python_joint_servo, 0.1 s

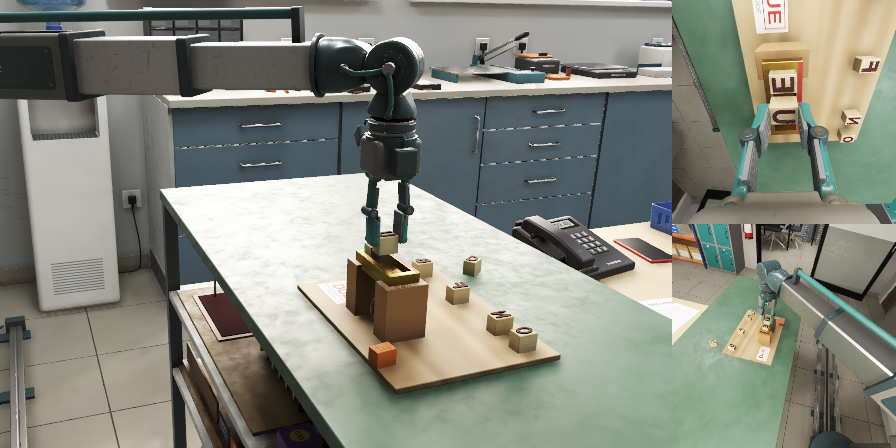R joints 39 93 154 154 0 -93 -128, 648 -481 144, 0 0 -100, 100 -1 0, 29. Torso joints 691. Base. Camera 196 -1323 469, 39 87 -31, 92 -40 3
arm.servo_j([0.677, 1.624, 0.154, 0.154, -0.001, -1.621, -2.239])
arm.gripper.move(0.029)
torso.move(0.691)
base.move(0.000, 0.000, 0.000)

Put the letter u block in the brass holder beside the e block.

arm.servo_j([0.678, 1.620, 0.154, 0.154, 0.000, -1.619, -2.243])
arm.gripper.move(0.016)
